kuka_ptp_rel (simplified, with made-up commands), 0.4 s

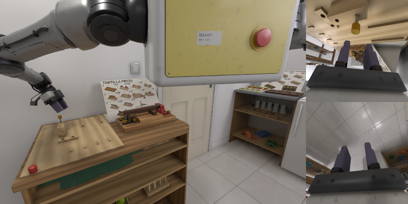R joints 78 79 -81 125 -94 88 140, 390 -381 277, 1 0 -100, 100 -6 1, 35. L joints 56 72 -74 64 114 -81 -114, 454 581 146, -7 -46 -89, 99 -14 0, 32. Torso joints 471. Base. Camera -349 197 367, 95 -15 -26, -16 -99 -2

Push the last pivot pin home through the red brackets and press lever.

L: PTP_REL {A1 -0.04, A2 -1.15, A3 0.85, A4 -6.95, A5 0.23, A6 -3.16, A7 -5.53}
